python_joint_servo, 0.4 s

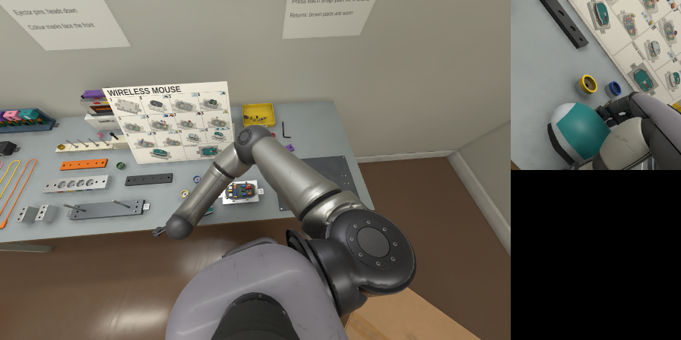R joints 78 -7 57 100 42 87 -44, 350 131 12, 0 0 -100, 98 -22 0, 72, tips 13 -3 104, 17 79 107, 3 83 105, -10 83 102. Torso joints 819. Base. Head -20 64. Camera 110 -21 686, 42 -15 -90, -34 -94 0
arm.servo_j([1.361, -0.118, 0.994, 1.742, 0.739, 1.516, -0.771])
arm.gripper.move(0.072)
arm.move_thumb(0.013, -0.003, 0.104)
arm.move_index(0.017, 0.079, 0.107)
arm.move_middle(0.003, 0.083, 0.105)
arm.move_ring(-0.010, 0.083, 0.102)
torso.move(0.819)
base.move(0.000, 0.000, 0.000)
head.move(-0.345, 1.109)

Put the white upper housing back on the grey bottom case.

arm.servo_j([1.352, -0.122, 0.985, 1.730, 0.731, 1.508, -0.767])
arm.gripper.move(0.067)
arm.move_thumb(0.013, 0.003, 0.104)
arm.move_index(0.018, 0.083, 0.105)
arm.move_middle(0.003, 0.078, 0.105)
arm.move_ring(-0.010, 0.080, 0.102)
